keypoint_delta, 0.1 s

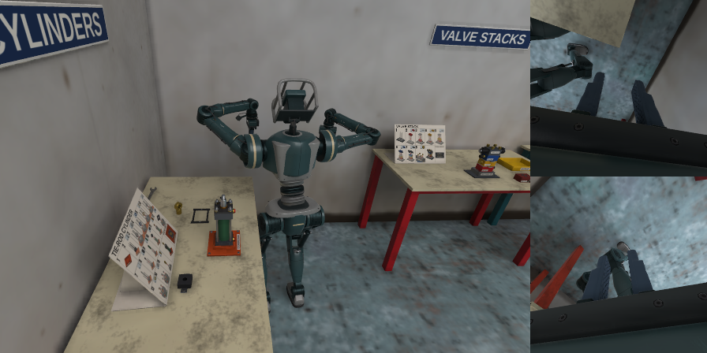R 447 752 1860, 0 100 1, 97 0 -25, 25. L -52 683 1732, 0 100 0, -19 0 98, 38. Base. Camera 967, 2 48 88, 100 -5 0

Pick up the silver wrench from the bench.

R500500500500500500500500500 L457515482482500492519500505 B500500500
